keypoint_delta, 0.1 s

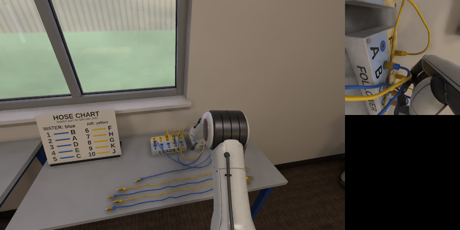R 285 698 817, 77 58 26, -30 -2 95, 0, tips 24 51 156, 26 78 158, 9 64 89, -14 60 80, -31 59 73. Base. Camera 775, 0 56 83, 100 0 0

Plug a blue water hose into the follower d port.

R498507497505495502504495502t503523487i505478486m500500500r500500500l501500500 B500500500
